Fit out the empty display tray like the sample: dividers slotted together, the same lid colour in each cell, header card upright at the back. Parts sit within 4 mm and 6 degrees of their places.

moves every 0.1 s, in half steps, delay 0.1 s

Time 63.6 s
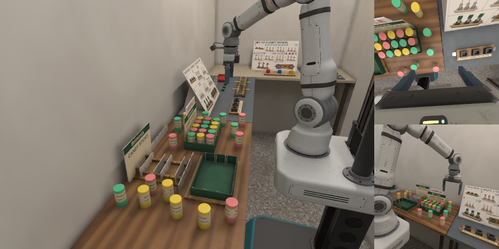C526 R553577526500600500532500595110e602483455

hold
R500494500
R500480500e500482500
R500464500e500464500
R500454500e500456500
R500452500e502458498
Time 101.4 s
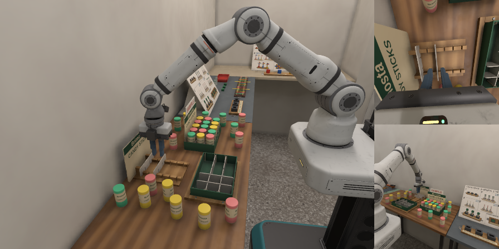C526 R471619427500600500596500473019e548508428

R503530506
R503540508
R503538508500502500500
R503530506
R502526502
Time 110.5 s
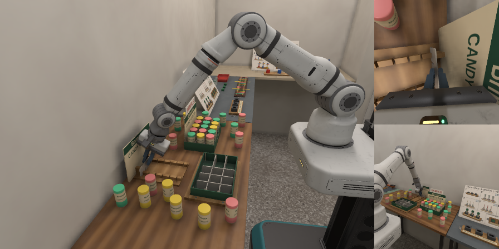C526 R457631431461592511412460525006e546512427

hold
hold
R494496503
R494488503
R494478503
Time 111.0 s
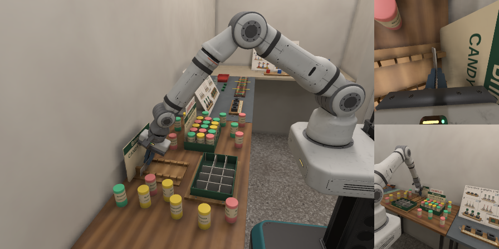C526 R458630431463592510411461525004e546511427

R496468503
R504456499
R514450496503500508500
R516450496503502506500
R520454499500508498500
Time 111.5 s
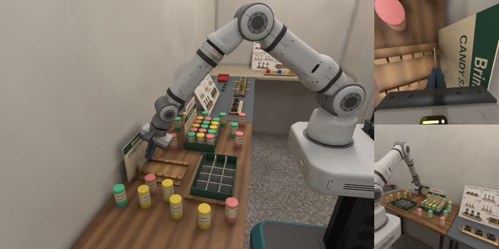C526 R460623430461591511412460525001e549506427

R526450500499516496500
R542462500499526494500
R553476500497534492500
R555484500495536491500
R555488502495536491500
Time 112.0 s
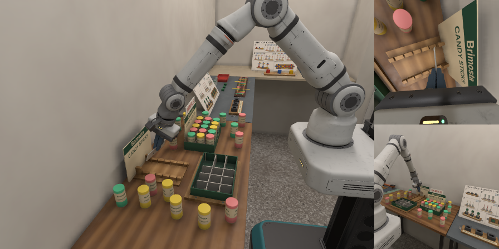C526 R471613430469593517418464545001e557497425

R555494500495534491500
R555498500495534491500
R554498498495536493500
R556498497493536493500
R556500497493534493500
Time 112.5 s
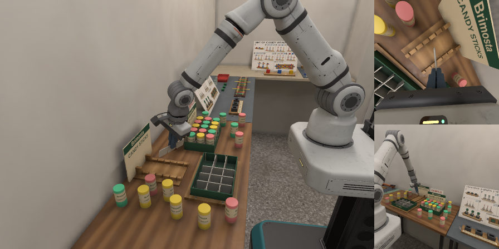C526 R486612430482596520436473571001e563492424

R555500500493534493500
R554500498493536493500
R554498498491536495500
R554498496491536495500
R554498496491536495500
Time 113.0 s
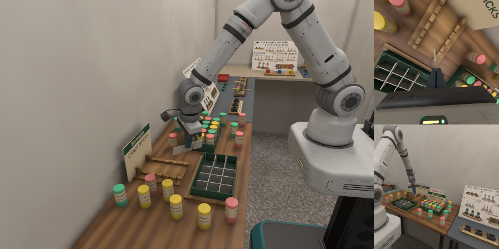C526 R501612429493598516462482591001e568488424

R554500496491534497500
R554500498490534498500
R552498498490536498500
R552504496492536499500
R552516496492534499500
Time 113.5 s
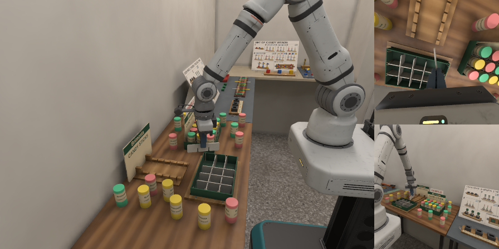C526 R515612428499600509494491599001e574483426

R552524496490534500500
R548526497490532500500
R540524498492528501500
R530520497494522501500
R520512499496512501500
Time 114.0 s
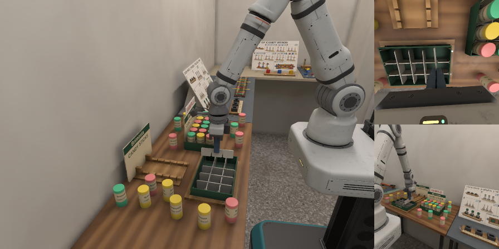C526 R527618427500600501523499597001e577481428

hold
R502500500500502500500
hold
hold
R500510500
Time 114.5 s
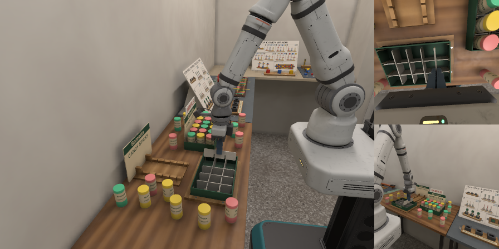C526 R529619427500600500527500596001e577481428

R500520500
R500526500
R502528500
R504532499
R500534498
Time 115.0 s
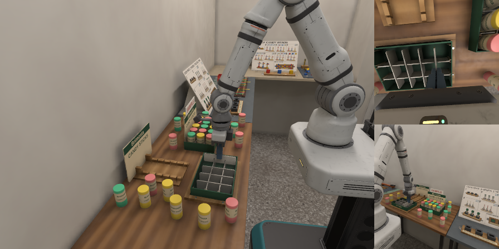C526 R529626427500600500527500596001e573484428

R500534500
R500528500
R502514500
R500504500
hold
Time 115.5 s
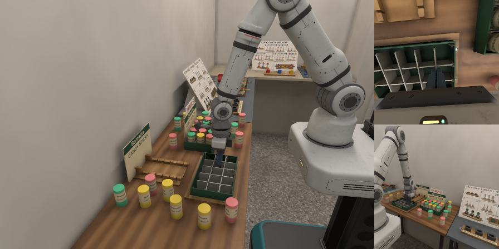C526 R529632427500600500527500596001e567488428

hold
R500504500500500500519
hold
hold
hold
hold
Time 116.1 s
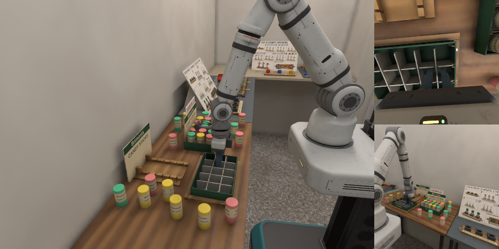C526 R529632427500600500527500596020e567489428

hold
R500488500
R500468500
R496444499500500500530
R487424494500496500500
R463432481500490502500
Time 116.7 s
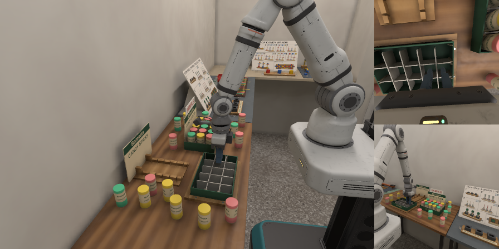C526 R529623427500600500527500596028e575483428

R428466465500484502500
R404492452500478502500
R395500449501476504500
R399498449501474506500
R399498451501474506500
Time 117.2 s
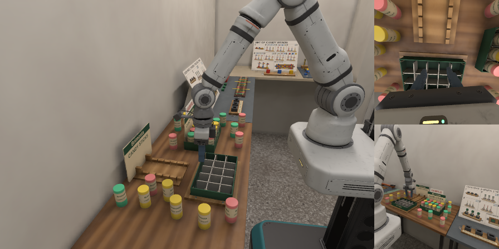C526 R507616416497600500509500600050e567489422

R397500451499476504500
R397498451499476504500
R399498449499476506500
R399498449499476506500
R399498449499476506500
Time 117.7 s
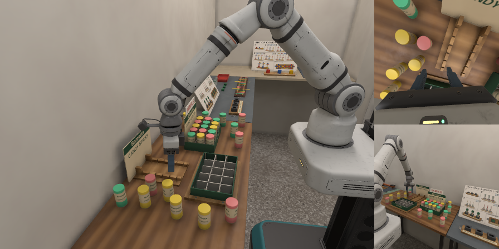C526 R482616404494600499488500599050e557499417

R399498451499476506500
R401498450499476504500
R404500452499478504500
R417500458497480505500
R439498469497484505500
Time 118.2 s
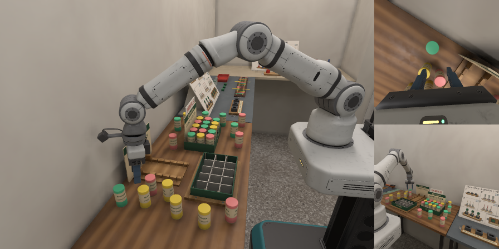C526 R454615390491600497466500594050e543520410

R461498482499492504500
hold
hold
hold
R500498500
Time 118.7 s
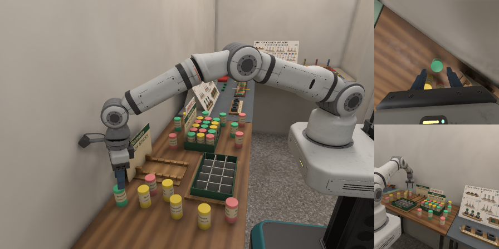C526 R445615386489599495459500591050e538530409

R498514500
R496540501
R494554499
R494544499
R498528498500498500500
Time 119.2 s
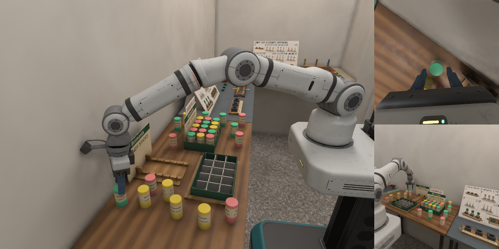C526 R444622386489599495459500591050e537535408

R500516500
R500510500500500500500
hold
hold
R500498500500500500480
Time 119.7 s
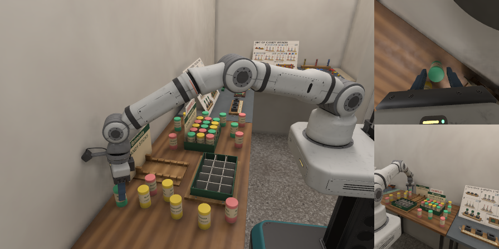C526 R444627386489599495459500591050e536538408

hold
hold
hold
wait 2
R500496500500500500494
R502482500
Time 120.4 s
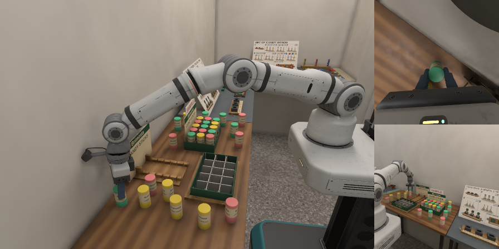C526 R444627386489599495459500591035e536538408

R504462499
R510438500500498500500
R519420503
R533414505500496500500
R548420507500492500500
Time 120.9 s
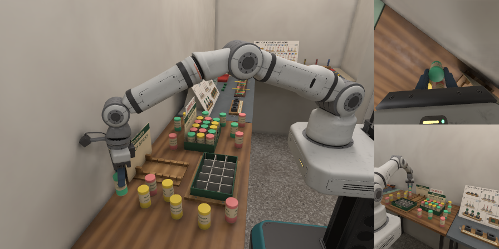C526 R447612386489599495458500591035e539529409

R570448509500488500500
R591478512500486498500
R601496515500486498500
R601502515502484500500
R601506513502484500500
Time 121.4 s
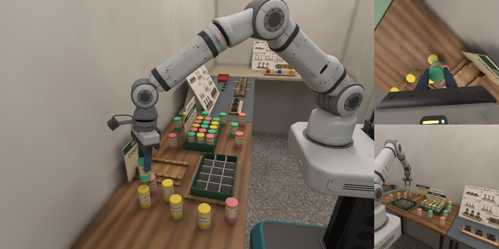C526 R469603389489599493447500585035e553504412

R603506513500486498500
R601506515500486498500
R599504515500484498500
R595504514500484498500
R587504511500486500500
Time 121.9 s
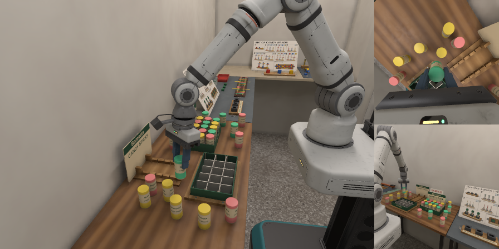C526 R496605393490599492435500576035e569488414

R568504510500490500500
R550502507502494498500
R525502504502496498500
hold
hold
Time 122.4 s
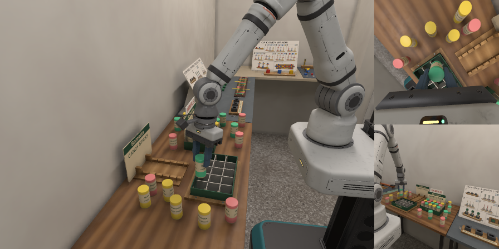C526 R510606394491599492430500571035e578482416

hold
R500522498
R500546498
R500556500
R500554500
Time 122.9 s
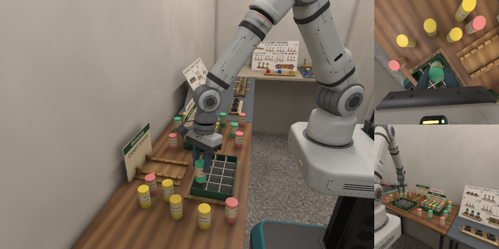C526 R510613394492599492430500571035e575484415

R502550500
R502544500
R500534500
R500524502
R500514500
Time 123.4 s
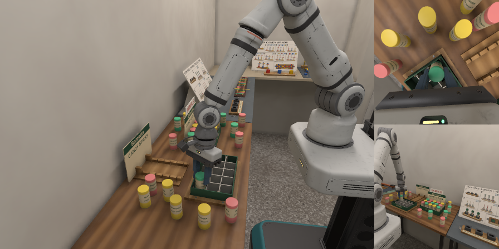C526 R510624394491599492430500571035e567490413

R502508500500502500515
hold
R500500500
hold
R500500500
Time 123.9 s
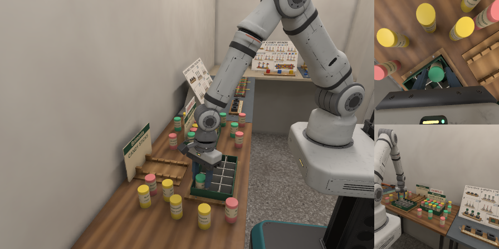C526 R510626394491599492431500572050e565492412

hold
R500496500
R500482500
R500466500
R504444497
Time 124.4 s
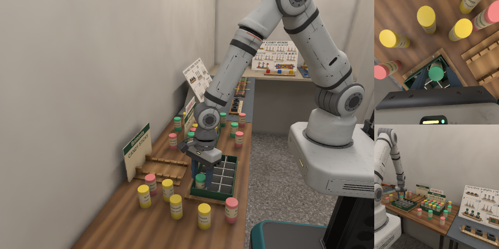C526 R510624394491599492431500572050e566491413

R509434491500502500500
R529454465502510498500
R547482440505516493500
R556500427507520491500
R558506426507520493500
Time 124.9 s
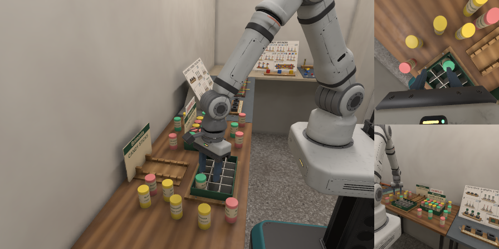C526 R518613383494600496439500579050e577484408

R556508431505520493500
R551506438503518493500
R539506452503514493500
R529504465501510494500
R515502481
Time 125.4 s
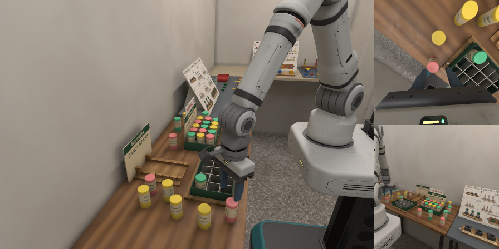C526 R530615369499600500450499587050e581484400

hold
hold
hold
R498530500
R496556503
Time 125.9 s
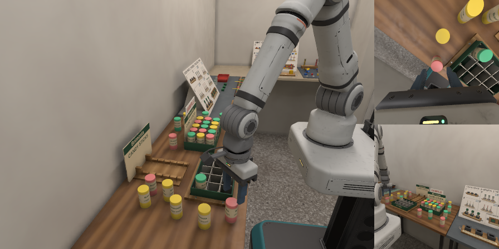C526 R531617367500600500451500587050e579486398

R496554503
R500536500
R502522500
R502514500
R500506500
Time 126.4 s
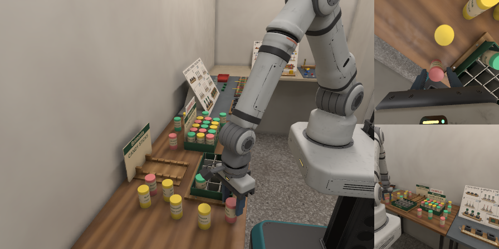C526 R531627367500600500451500587050e574491395

hold
R500498500500500500480
hold
hold
R500500500
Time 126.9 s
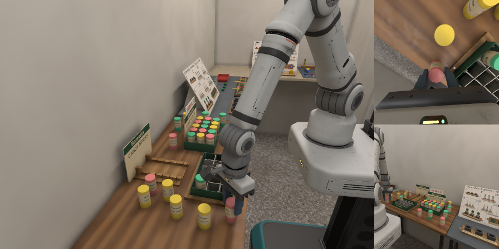C526 R531627367500600500451500587036e574491395

hold
hold
R500496500500500500494
R500480502
R497462507
R489442522
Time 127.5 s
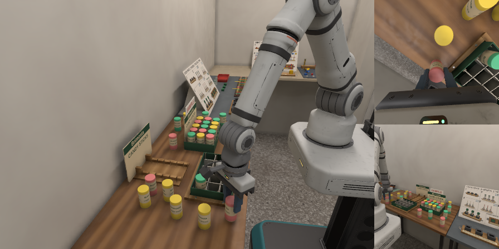C526 R531624368500600500451500587034e575490395

R481428537
R472426555
R466434570
R460454581
R457474588
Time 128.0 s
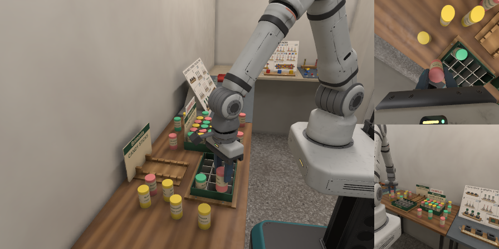C526 R524607381500600499451501587034e582481407

R455490588
R458498583
R468506566
R479510546
R489508524
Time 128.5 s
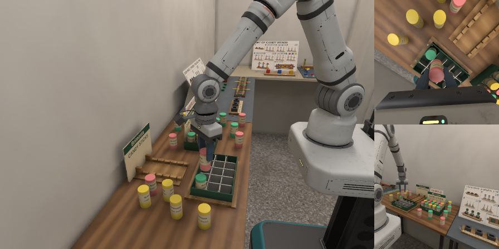C526 R514605402500600499451501587034e578481417

hold
hold
hold
hold
R500522500
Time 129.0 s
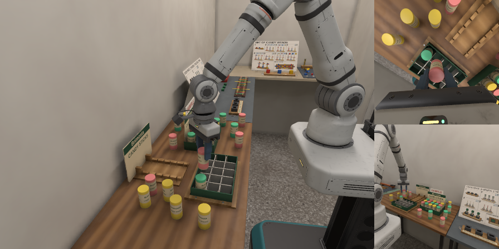C526 R513606404500600500451500587034e577482418

R500546500
R500556500
R500554502
R502550502
R500544500
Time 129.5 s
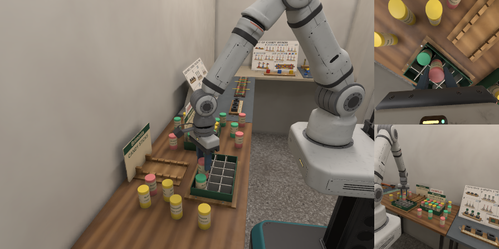C526 R513618405500600500451500587034e570487417

R500534498
R500524500
R502514500
R500508500500500500515
R500504500
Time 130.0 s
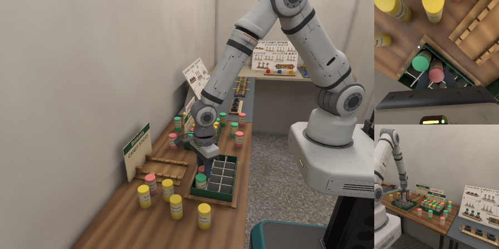C526 R513626404500600500451500587034e565491416

hold
hold
hold
hold
R500496500
R500482500
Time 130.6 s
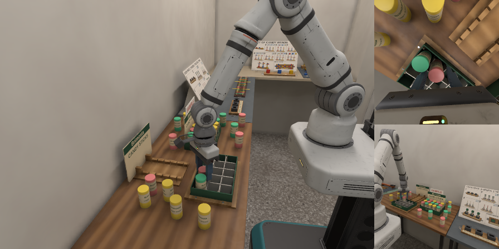C526 R513626404500600500451500587049e565491416

R500466500
R498446498
R489434494
R463452481
R434482468
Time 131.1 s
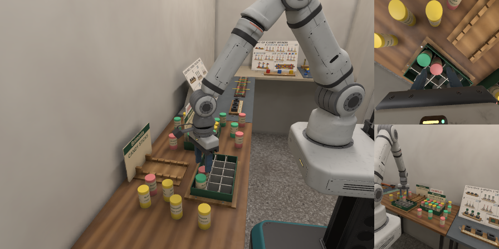C526 R512615404500600500451500587049e571486417

R417502458
R415508458
R423508461
R430508464
R445506472
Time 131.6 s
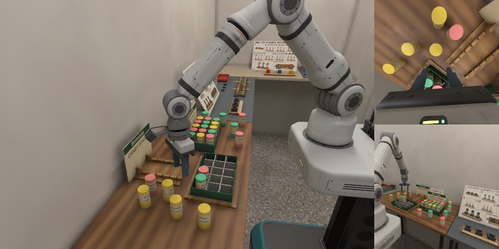C526 R492614394501600500451500587049e560496412

R461504482
R480502491
hold
hold
hold
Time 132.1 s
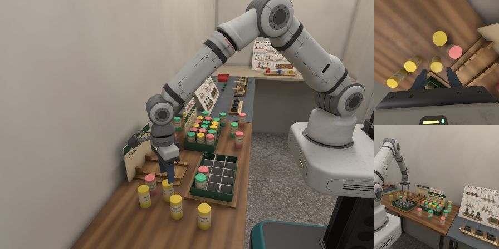C526 R482615390500600500451500587049e555503409

R500528500
R502554502
R502554502
R500536500
R500520500500498502500
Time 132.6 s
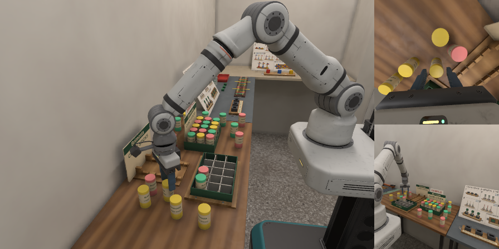C526 R483624390500600500451500587049e552506409

R500512500
R500506500
hold
hold
R502498500500500500480
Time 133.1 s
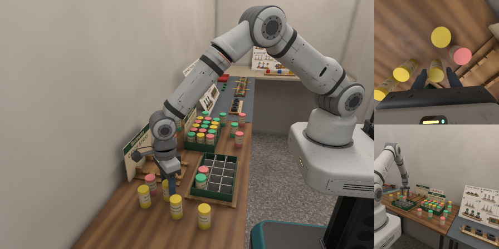C526 R483627390500600500451500587049e551508408

hold
hold
R500500500
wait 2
R500496500500500500494
R502480502
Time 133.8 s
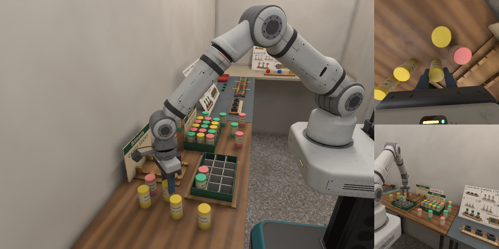C526 R483627390500600500451500587034e551508408

R507462505
R521442517
R537430529
R550426539
R562432545
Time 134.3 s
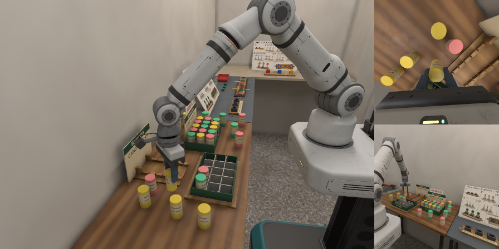C526 R487615393499600500451500587034e558499411

R571452554
R578474561
R578490561
R573498556
R559504544
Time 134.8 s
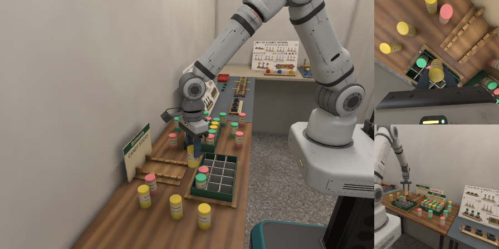C526 R508604409499600500451500587034e577482421

R541508530
R521508515
hold
hold
hold
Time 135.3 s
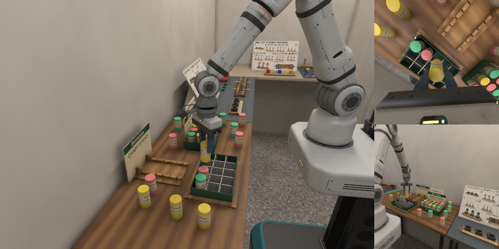C526 R516606415500600500451500587034e579480423

R502522502500502500500
R502546502
R500556500
R500554500
R502550500
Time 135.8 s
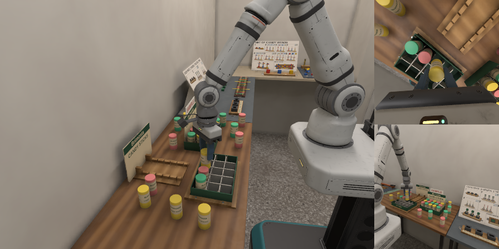C526 R516615415500600500451500587034e574483422

R500544500
R500534500
R500524500
R502514500
R500508500500500500516
